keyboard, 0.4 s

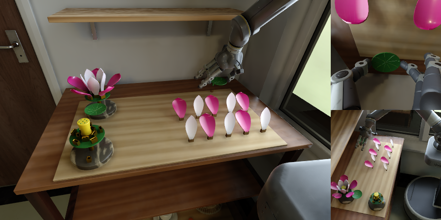R 270 380 808, -7 94 35, -98 1 -22, 78, tips 0 -52 176, 30 107 171, 0 50 178, -30 107 171. Camera 488, 1 57 82, 100 -2 0

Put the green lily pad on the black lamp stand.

> d1 r7 s3 x15
